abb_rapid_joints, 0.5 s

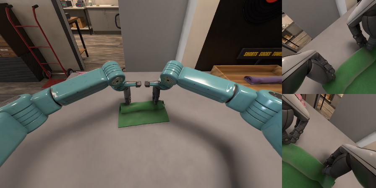R joints 86 25 -78 88 55 -77 63, 595 -76 859, -18 9 -98, 98 3 -18, 3, tips 15 30 125, 22 48 125, 3 48 126. L joints 83 22 -73 89 51 -83 66, 587 67 860, -19 -10 -98, -98 -3 20, 0, tips 15 -34 124, 22 -47 125, 4 -46 125. Torso joints 224. Base. Head 0 43. Camera 186 0 1283, 73 0 -68, 0 -100 0
T_ROB_R: MoveAbsJ [86.1,24.6,-77.8,87.5,55.0,-77.4,62.6], vmax, fine, tool0;
T_ROB_R: g_MoveTo 2.8;
T_ROB_R: Set_thumb [14.7,30.1,125.5];
T_ROB_R: Set_index [21.8,47.6,124.8];
T_ROB_R: Set_middle [3.0,48.3,126.0];
T_ROB_L: MoveAbsJ [82.7,22.4,-73.1,88.7,51.0,-83.4,66.2], vmax, fine, tool0;
T_ROB_L: g_MoveTo 0.0;
T_ROB_L: Set_thumb [15.3,-33.9,124.1];
T_ROB_L: Set_index [21.7,-46.8,124.5];
T_ROB_L: Set_middle [4.4,-46.2,124.7];
Set_torso [224.1];
Set_base [0.0,0.0,0.0];
Set_head [0.0,42.9];

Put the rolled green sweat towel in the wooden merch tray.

T_ROB_R: MoveAbsJ [85.9,28.9,-78.9,101.6,39.2,-77.7,74.2], vmax, fine, tool0;
T_ROB_R: g_MoveTo 0.0;
T_ROB_R: Set_thumb [19.6,69.5,108.5];
T_ROB_R: Set_index [17.6,26.2,113.3];
T_ROB_R: Set_middle [5.2,35.9,118.9];
T_ROB_L: MoveAbsJ [82.8,26.4,-74.5,101.0,37.2,-81.8,73.3], vmax, fine, tool0;
T_ROB_L: Set_thumb [19.2,-66.7,109.1];
T_ROB_L: Set_index [17.6,-26.2,113.3];
T_ROB_L: Set_middle [4.9,-35.3,118.9];
Set_base [0.0,-0.2,0.0];
